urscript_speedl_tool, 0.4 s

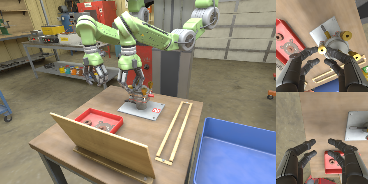R -220 304 699, 0 100 0, 89 0 -45, 32, tips 18 -24 146, 18 24 147, -18 24 146, -18 -24 147. L -43 298 604, 0 100 0, 87 0 50, 19, tips 19 17 147, 18 -17 146, -18 -14 146, -18 14 146. Base. Camera 1251, -3 47 88, 100 5 0

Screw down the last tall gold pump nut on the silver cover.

speedl(in_tool([0.000, 0.000, 0.000, 0.00, 0.00, 0.00]), a=5) # right
rq_move(191) # right
set_thumb([0.000, 0.000, 0.000]) # right
set_index([0.000, 0.000, 0.000]) # right
set_middle([0.000, 0.000, 0.000]) # right
set_ring([0.000, 0.000, 0.000]) # right
speedl(in_tool([0.014, -0.031, 0.002, 0.01, -0.01, 1.97]), a=5) # left
rq_move(253) # left
set_thumb([0.001, -0.038, -0.020]) # left
set_index([0.000, 0.051, -0.033]) # left
set_middle([0.000, 0.049, -0.029]) # left
set_ring([0.000, -0.048, -0.029]) # left
set_base([0.000, 0.000, 0.000])
